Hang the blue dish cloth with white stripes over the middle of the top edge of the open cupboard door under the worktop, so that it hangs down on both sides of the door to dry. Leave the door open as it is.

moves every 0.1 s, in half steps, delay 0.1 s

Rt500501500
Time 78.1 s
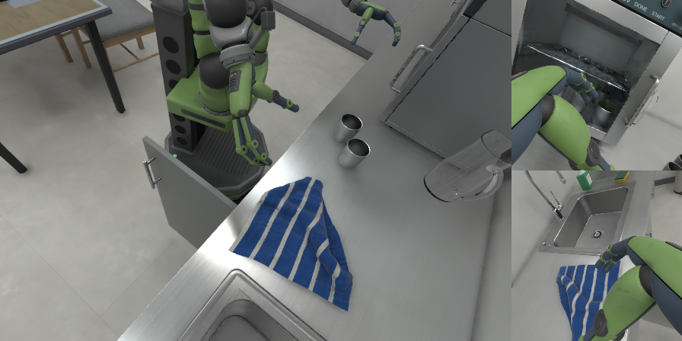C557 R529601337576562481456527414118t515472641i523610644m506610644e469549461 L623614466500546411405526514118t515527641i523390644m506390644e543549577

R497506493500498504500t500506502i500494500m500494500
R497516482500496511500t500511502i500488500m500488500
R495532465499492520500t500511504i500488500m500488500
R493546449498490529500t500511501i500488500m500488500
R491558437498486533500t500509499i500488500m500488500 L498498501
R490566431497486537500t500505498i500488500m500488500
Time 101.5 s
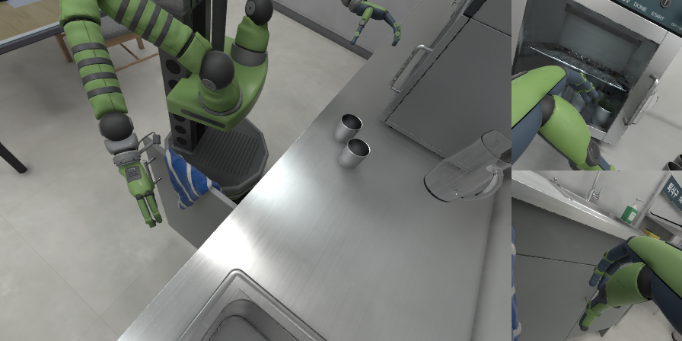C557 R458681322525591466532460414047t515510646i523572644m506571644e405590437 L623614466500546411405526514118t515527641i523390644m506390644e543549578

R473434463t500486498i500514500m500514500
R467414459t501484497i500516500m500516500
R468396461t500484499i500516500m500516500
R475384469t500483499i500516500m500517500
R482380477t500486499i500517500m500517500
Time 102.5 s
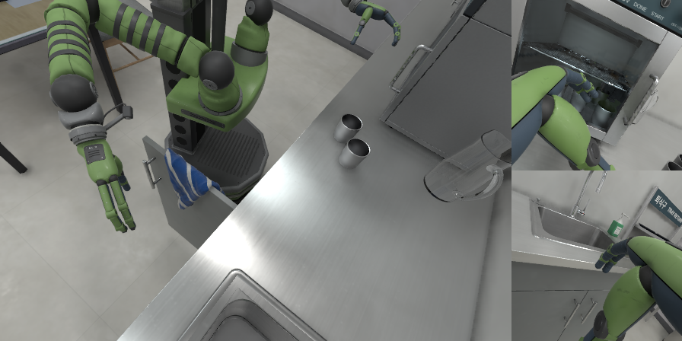C557 R450644311525591466532460414118t515473641i523610644m506610644e397608441 L623614466500546411405526514118t515527641i523390644m506390644e543549578

Re500498500
hold
hold
hold
hold
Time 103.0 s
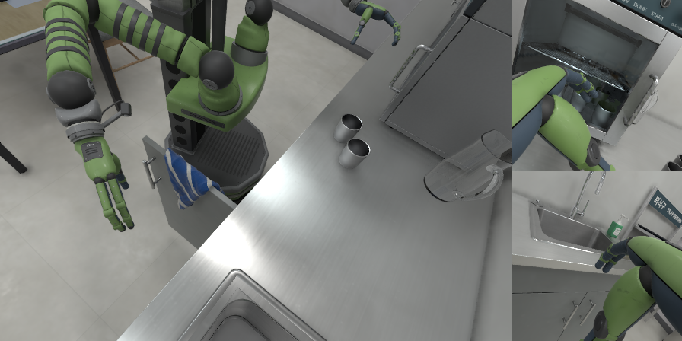C557 R450644311525591466532460414118t515472641i523610644m506610644e397608441 L623614466500546411405526514118t515527641i523390644m506390644e543549577

hold
hold
hold
hold
hold
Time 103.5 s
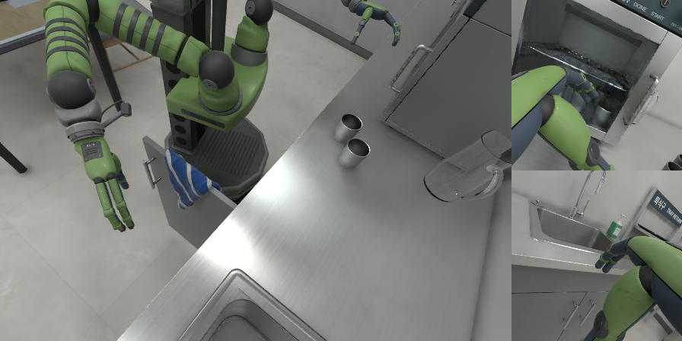C557 R450644311525591466532460414118t515472641i523610644m506610644e397608441 L623614466500546411405526514118t515527641i523390644m506390644e543549577

hold
hold
hold
hold
hold
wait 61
done
